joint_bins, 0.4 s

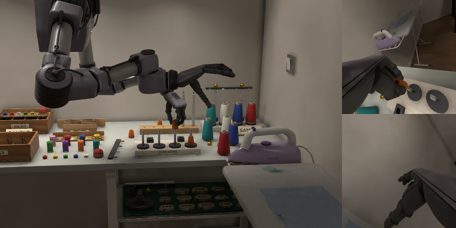R joints -15 57 134 154 44 -111, 506 -353 418, 80 -19 -57, 58 4 81, 96, tips 15 -12 123, 26 105 124, 5 106 125, -16 106 122, -40 102 103. L joints -3 5 108 30 -78 -43, 431 220 144, 0 0 -100, -71 71 0, 17, tips 15 -28 124, 21 -59 125, 5 -62 125, -12 -43 56, -28 -40 51. Torso joints 714. Base. Camera 213 -1674 704, 10 96 -26, 99 -10 1

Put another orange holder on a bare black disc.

128 128 128 128 128 128 255 128 128 128 128 128 128 128 128 128 128 128 128 128 128 128 128 126 108 129 145 117 5 128 128 128 128 128 128 128 128 128 128 128 128 128 128 128 128 128 128 128
